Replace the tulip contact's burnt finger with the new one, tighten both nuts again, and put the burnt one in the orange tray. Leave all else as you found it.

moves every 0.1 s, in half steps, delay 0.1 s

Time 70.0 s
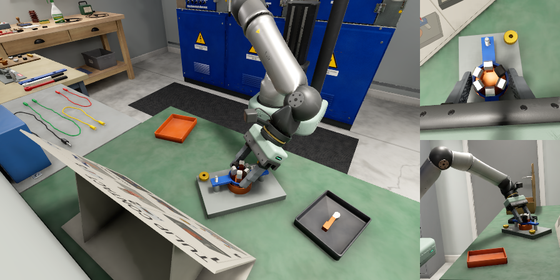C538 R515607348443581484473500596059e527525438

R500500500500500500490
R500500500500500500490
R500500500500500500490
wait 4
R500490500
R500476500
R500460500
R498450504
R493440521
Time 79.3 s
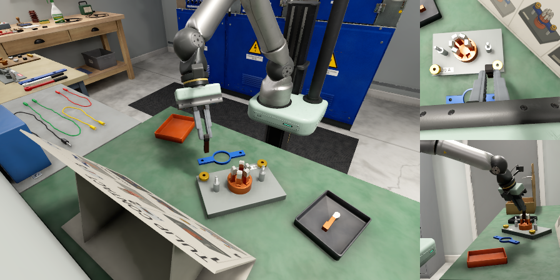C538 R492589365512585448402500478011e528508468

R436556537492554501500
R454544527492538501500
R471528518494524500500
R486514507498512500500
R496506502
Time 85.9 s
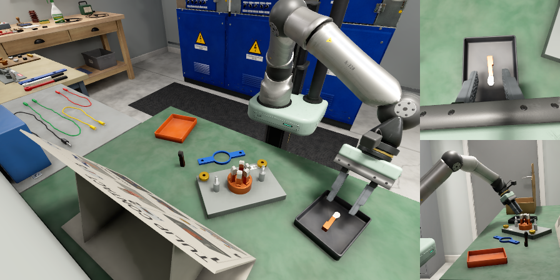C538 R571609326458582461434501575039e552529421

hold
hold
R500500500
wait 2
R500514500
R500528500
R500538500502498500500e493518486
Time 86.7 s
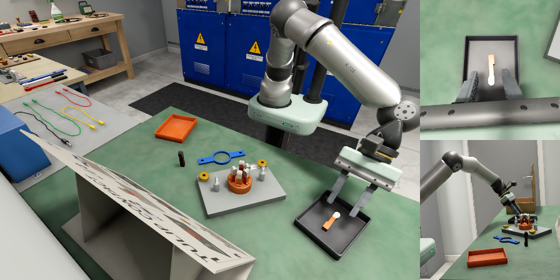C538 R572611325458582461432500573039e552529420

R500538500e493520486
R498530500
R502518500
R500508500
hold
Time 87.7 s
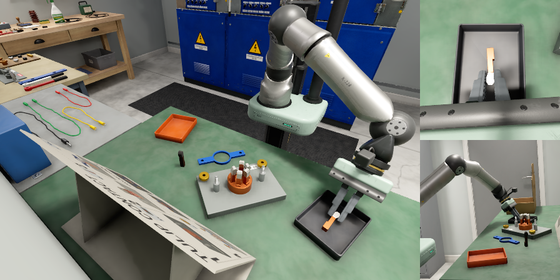C538 R572619325459582461431500573012e551533417

hold
hold
R500484500
R500464500498502498500
R501446508495508486500
R499440518492516471500
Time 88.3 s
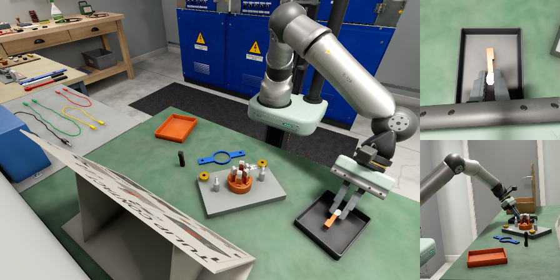C538 R571615325459582461432501573012e551531419

R498456530487524453500e446464552
R501478536486532439500
R499486538487536431500
R501488540491538430500
R501490542495538430500
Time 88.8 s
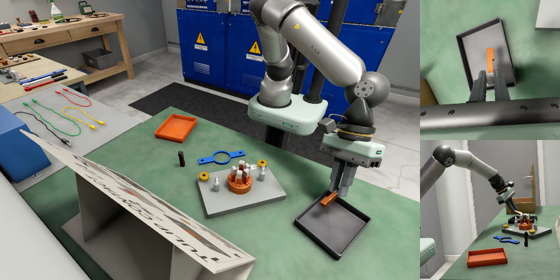C538 R572605333490590457461536585012e537522434

R501492540499538428500e416514558
R499492540505536427500
R499494540509534427500
R499496542513532427500
R499498542517530429500
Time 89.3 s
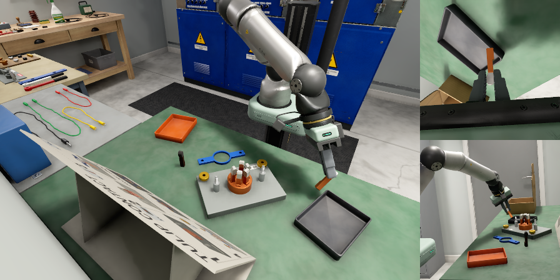C538 R572603345533582453522541588012e515526450

R499498538519526432500
R498498534518522441500
R498500524513516457500
R499500516510510473500
R501500508505504486500
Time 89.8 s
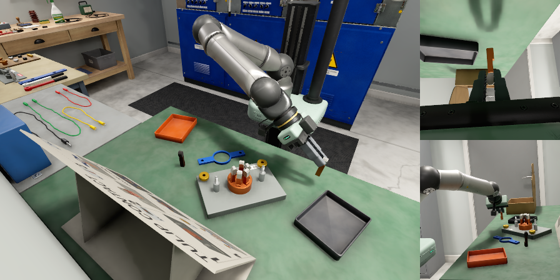C538 R571602355564561453557504582012e494545461

hold
hold
hold
R500512500
R500524500
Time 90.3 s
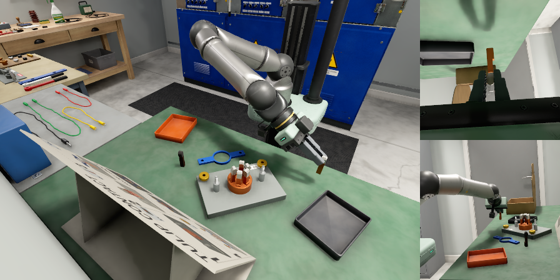C538 R571602356567557453558499581012e492549462

R500532500500500498500
R500532500
R500526500
R500516502
R500508500
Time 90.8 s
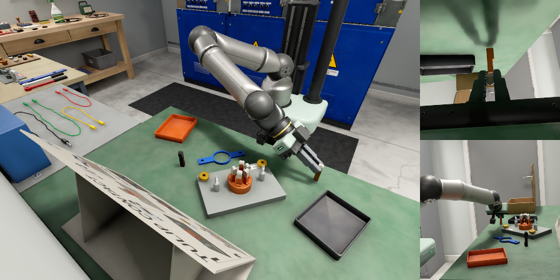C538 R571610355567557453558498581012e491553461

hold
R500500500
hold
R500500500500500500516
hold
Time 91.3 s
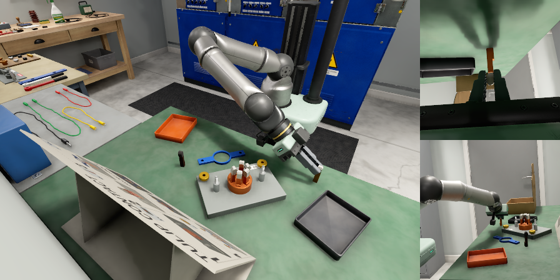C538 R571611356567557453558498581017e491553460

hold
hold
hold
hold
hold
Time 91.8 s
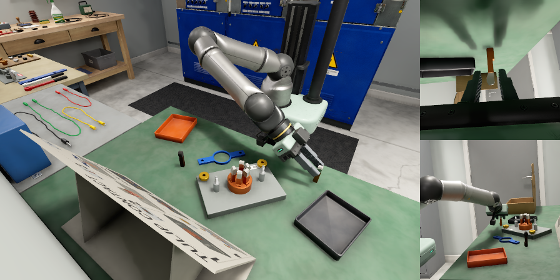C538 R571611356567557453558498581028e491553460

hold
hold
R489490509
R479478516500498502500
R483462513493494515500
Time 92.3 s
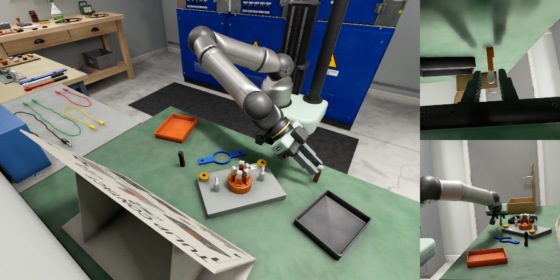C538 R569609357567557453558498581028e490553462

R492452505486490529500
R504466502479480548500
R508486499475472564500
R510494497473468572500
R508494499477464574497e587408488
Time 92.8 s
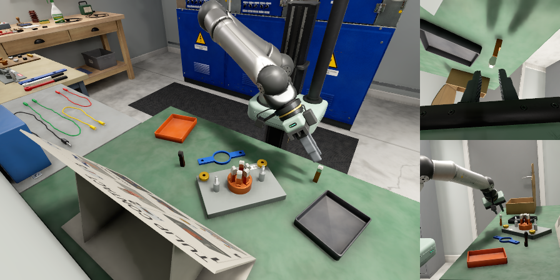C538 R569601358548573452535534587028e500534464

R508496499481462574500
R506498498485462573500
R508500499491460573500
R506502500495458573500
R506504500499458572500
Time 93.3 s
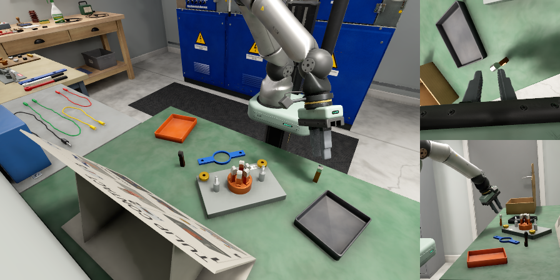C538 R571601358508587451469549582025e526513460

R508504499505460572500e568482465
R506504500509462568500e553494460
R504504500510466559500
R504504500507476544500
R504504500504486526500
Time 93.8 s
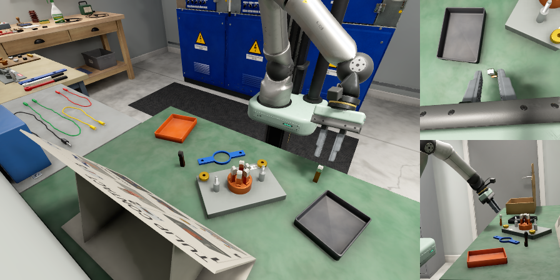C538 R573602357472583452422509562025e543508451

R502502500503494514500
R500500500502498506500
hold
hold
hold
R500514500
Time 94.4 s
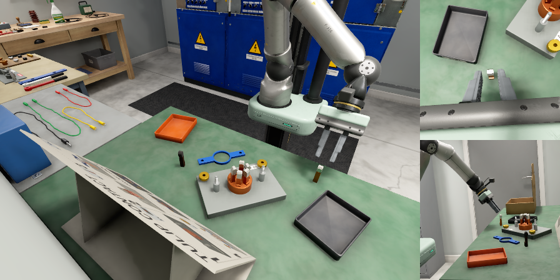C538 R573602357466581453419500558025e546508448

R500528500
R500536500
R500536502
R500528500500498500500
R500518500e491510489
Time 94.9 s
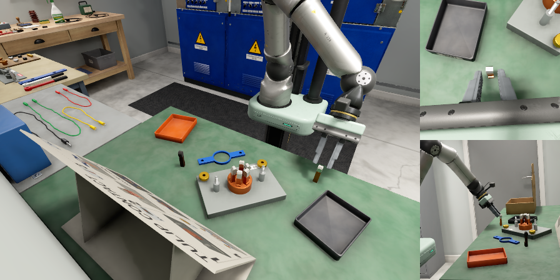C538 R573609357466581453419500558025e546511444

R500508500
hold
hold
R500500500500500500475
hold
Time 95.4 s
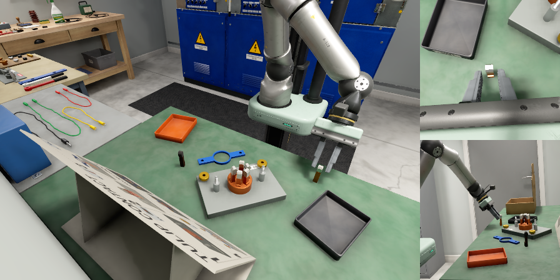C538 R573611357466581452418500558025e545512442

hold
hold
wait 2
R500484500
R498464500498504498500
R488448501493520484500
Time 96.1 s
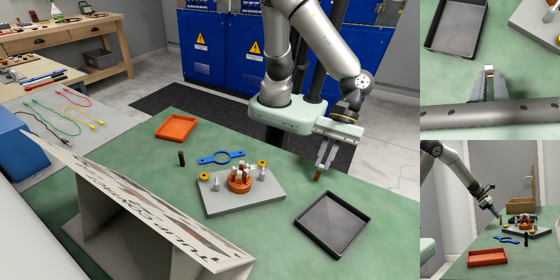C538 R573609357466581452419500558011e545512443

R478442500486538469500
R468454498479558453500
R462470497476572444500e485488541
R458478495478578439500
R458478497481580437500
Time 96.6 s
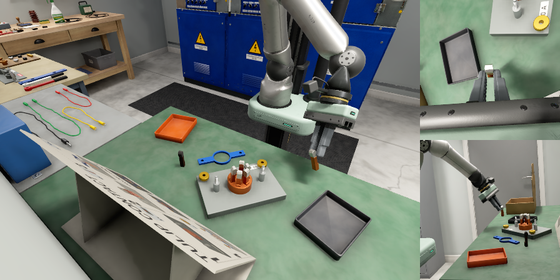C538 R565597357475585453465538586011e544506456

R460478497484580439500
R458480495486580441500
R458482497488582441500
R458482497492582438500
R458484497495582438500e475504516
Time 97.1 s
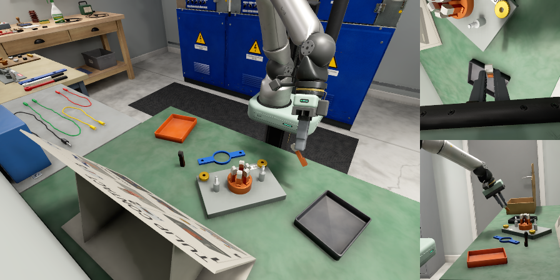C538 R553591356490588454558543569011e541504464

R456484497498582440500e475506512
R458486497500582442500e479506510
R458488497504584442500
R458490497508584439500
R458490497508582441500
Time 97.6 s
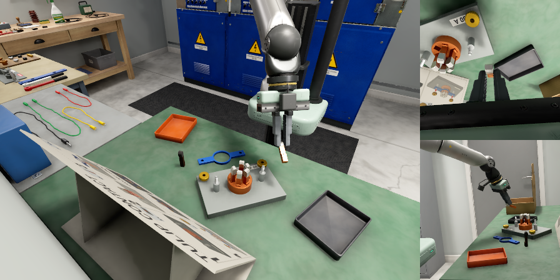C538 R541587355506589455600493499011e535505467

R458492497512582443500
R460494497516582441500
R460496497518582443500
R458496499520582442500e479514491
R458498497522580442500e475516490
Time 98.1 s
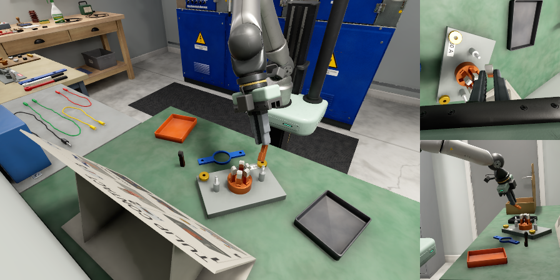C538 R529586354521588457550452428011e531508466

R456498497526580444500e479516485
R460498497530580444500
R460500497532578444500
R460500497532572448500
R466500496531564454500
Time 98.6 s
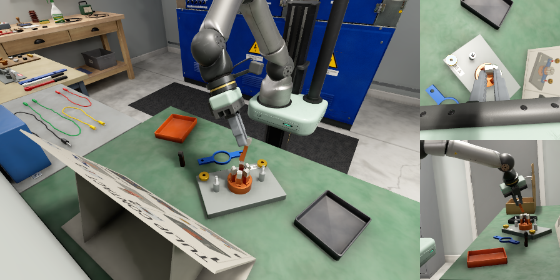C538 R517585354536583459461474412011e525512461

R476500498524548468500
R484502499515530481500
R492500501507516489500
hold
R500500500
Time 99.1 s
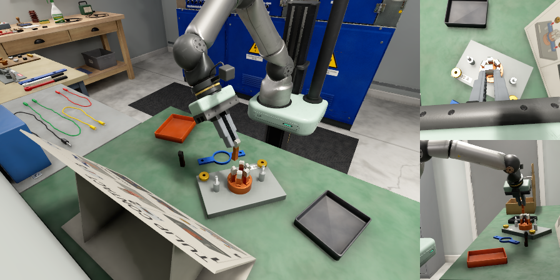C538 R512585353542581459430500428011e523515458

R500500500500500500500
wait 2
R500516500
R500534500
R500546500502500500500
R500550500e483516493
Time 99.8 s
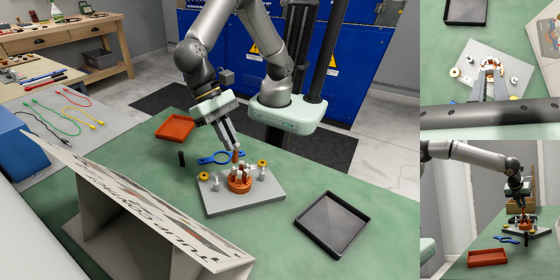C538 R512589353542581459430500428011e522516457

R500540500e486512497
R498524502e492506499
R500510500e498502500
Re500502500
R500500500
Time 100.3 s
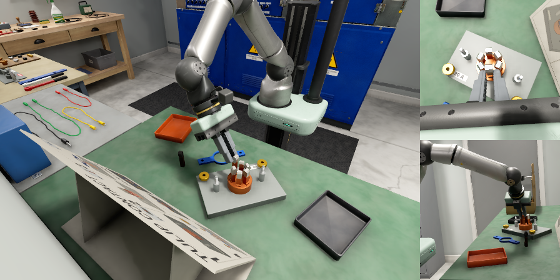C538 R512598353542581460430500428011e519519456

hold
hold
R500502500
R500506500
R500508500
R500508500
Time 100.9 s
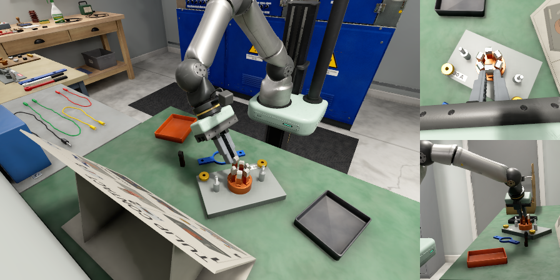C538 R512599353542581460430500428011e519519456

R500510500
R500510500
R500510500500500502500
R500510500
R500510500
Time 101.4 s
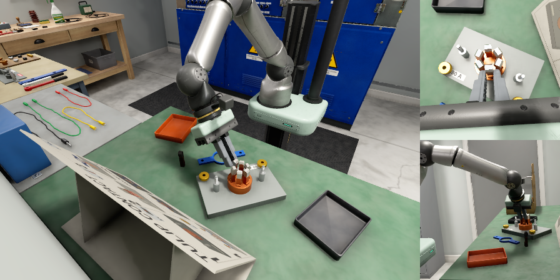C538 R512602353541582460430500428011e519520455

R500510500
R500506500
hold
hold
R500500500500500500510
R500500500500500500507
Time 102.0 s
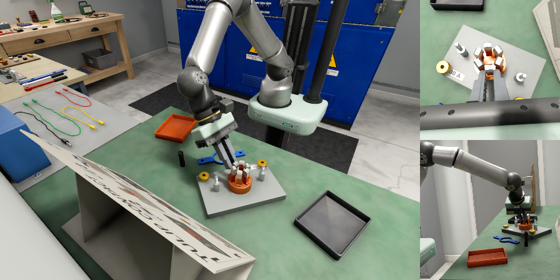C538 R512604353541582460430500428011e518521455

hold
hold
hold
hold
hold
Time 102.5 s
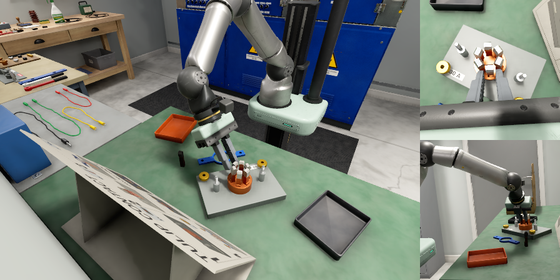C538 R512604353541582460430500428018e518521455

hold
hold
hold
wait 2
R500490500
R500476500
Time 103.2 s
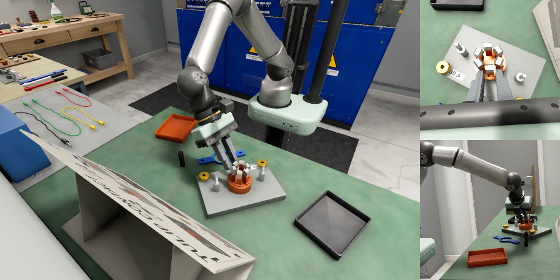C538 R512604353541582460430500428018e518521455

R500458500498498502500
R500450504495490508506
R497466510486464527500
R495490516475440544510e504488522
R493502519472428552500e500488526
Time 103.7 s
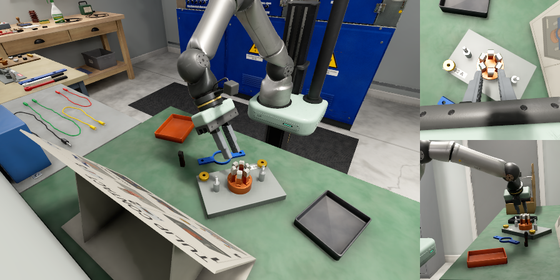C538 R512594354538584460441489420024e522517457

R493506521474422556506e504488524
R495508518478420556500e505488520
R493508519480420556506e505488520
R495508518484420555500e505488520
R495508518488420555505
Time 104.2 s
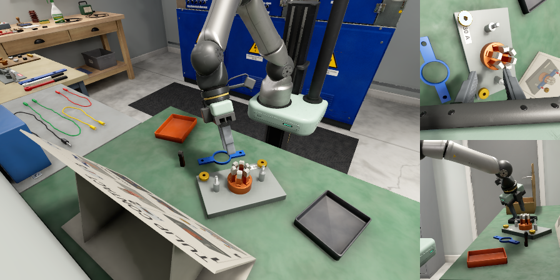C538 R510595360521590462524457413042e523513464

R493508519492418553500
R493508521494416553506
R493512521498416552500
R495512520502416554506
R495512518506416554500e503494514
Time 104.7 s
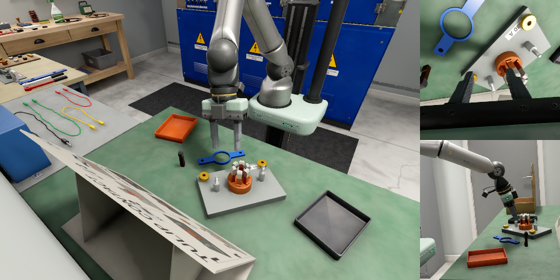C538 R509598365503593464593484466053e524510469

R493510519508416552506
R491512521512416549500
R495512520516418551505
R495514518518418551500
R495516518522418549500
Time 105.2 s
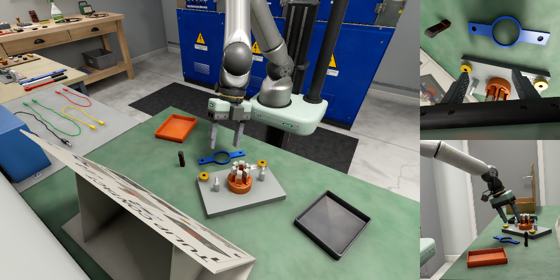C538 R507601371483593467583531546070e526509472

R493516521526418548500e502498502
R495514520530418550500e504498502
R493514521532420548500e506498498
R493516519533424546503e506498496
R493516519535430544500e505498492
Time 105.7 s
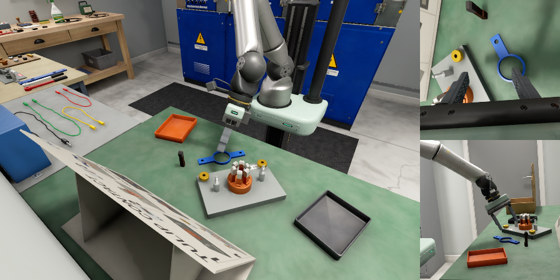C538 R506606376465589470505534594070e527508472

R497514516533438538500e505498492
R499508512526454528500e506498496
R497506508517470519500
R498504502509486509500
R500502500502496502500
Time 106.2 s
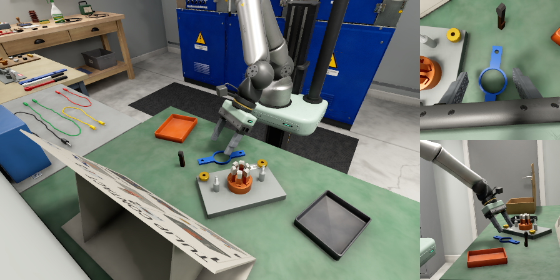C538 R504609380453583472450501587073e529507470

R500500500
hold
hold
R500514500
R500530500
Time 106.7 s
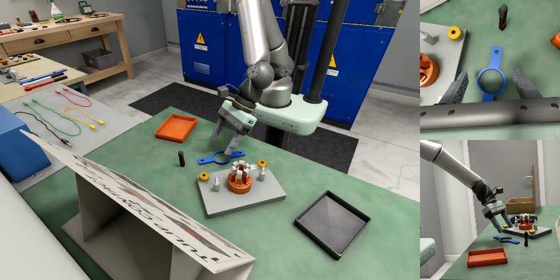C538 R504609380453583472449500586073e529507470

R502542500
R502544500
R500534500
R500520500
R502510500
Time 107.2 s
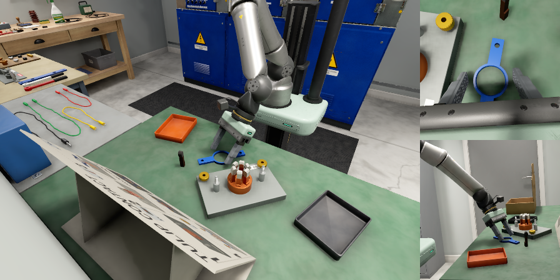C538 R504619380453583472449500586073e525511465

R500504500
hold
R500500500500500500460
R500500500500500500460
R500500500500500500460
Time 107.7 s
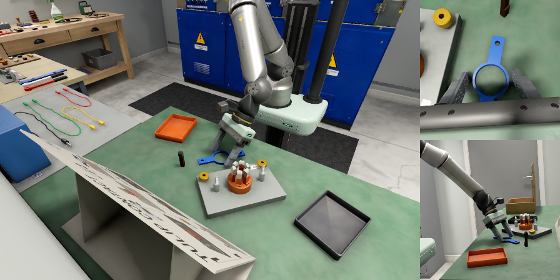C538 R505620380453583472449500586059e524512464

R500500500500500500490
R500500500500500500490
R500500500500500500490
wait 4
R500484500
R500466500e511488517
R501444492e518482523
R507426479e525480518
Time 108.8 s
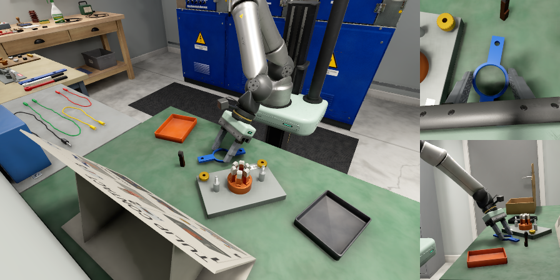C538 R505617380453583472449500586059e525511466

R515416459e520486505
R522418438e511498485
R526432422e499512464
R530446416e494524446
R528476414e491532434
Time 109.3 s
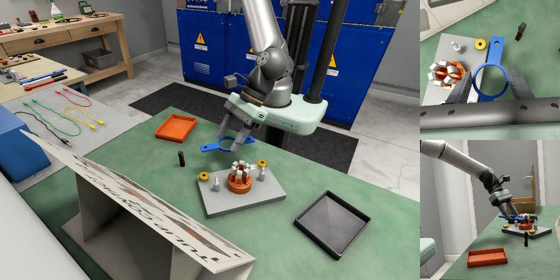C538 R509596367453584472449500586059e529509465

R526500422e491536430
R520510442
R512510467
R505506486
R503502492
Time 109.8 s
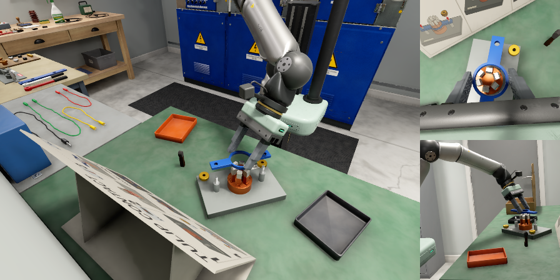C538 R515594349453583472449500586059e527517450

hold
R500500500
hold
hold
R500500500
R500504500
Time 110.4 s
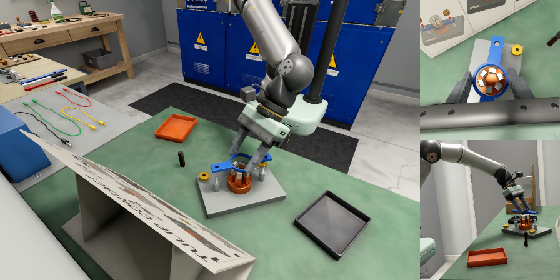C538 R516595348453583472449500586059e527517449

R500508500
R500510500
R500508500
R500508500
R500510500
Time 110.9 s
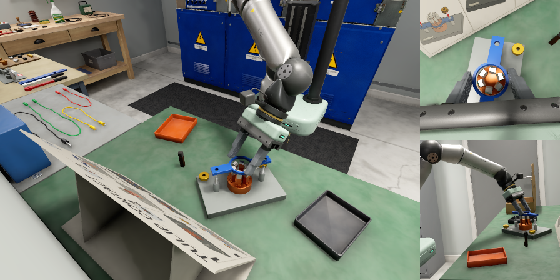C538 R515597348453583472449500586059e527518448

R500510500
R500510502
R500510502
R500508500
R502508500
